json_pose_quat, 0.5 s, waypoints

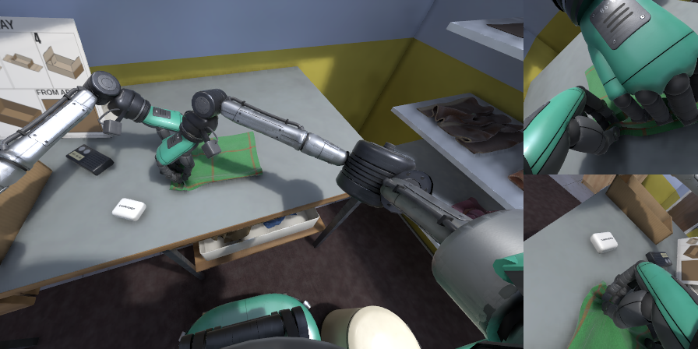R 495 110 801, 0 3 -100, -10 99 3, 0, tips 16 43 123, 21 56 125, 4 55 124, -13 51 122, -28 53 109. L 603 112 799, 1 -3 -100, -9 100 -3, 0, tips 17 -42 122, 21 -57 125, 4 -56 124, -13 -52 121, -28 -53 109. Base. Head -12 42. Camera 168 -17 1219, 58 -15 -80, -20 -98 4
{"right": {"position": [0.495, 0.110, 0.801], "rotation": [0.000, 0.052, -0.999, -0.013], "gripper": 0.000, "thumb": [0.016, 0.043, 0.123], "index": [0.021, 0.056, 0.125], "middle": [0.004, 0.055, 0.124], "ring": [-0.013, 0.051, 0.122], "little": [-0.028, 0.053, 0.109]}, "left": {"position": [0.603, 0.112, 0.799], "rotation": [0.002, -0.047, 0.999, -0.016], "gripper": 0.000, "thumb": [0.017, -0.042, 0.122], "index": [0.021, -0.057, 0.125], "middle": [0.004, -0.056, 0.124], "ring": [-0.013, -0.052, 0.121], "little": [-0.028, -0.053, 0.109]}, "base": [0.000, 0.000, 0.000], "head": [-0.209, 0.732]}

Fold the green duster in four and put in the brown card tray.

{"right": {"position": [0.492, 0.105, 0.834], "rotation": [0.001, 0.052, -0.999, -0.009], "thumb": [0.017, 0.057, 0.117], "index": [0.020, 0.045, 0.121], "middle": [0.004, 0.052, 0.123]}, "left": {"position": [0.601, 0.108, 0.833], "rotation": [0.004, -0.049, 0.999, 0.000], "thumb": [0.017, -0.055, 0.117], "index": [0.020, -0.046, 0.121], "middle": [0.004, -0.053, 0.123]}}
